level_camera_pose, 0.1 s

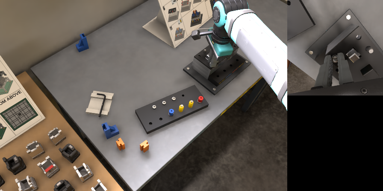R 253 727 616, -1 100 1, -21 -1 98, 12. Camera 823, 0 84 54, 100 0 0
R563682404499600501479499598012

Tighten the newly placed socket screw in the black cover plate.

R563682404501600501540499592000
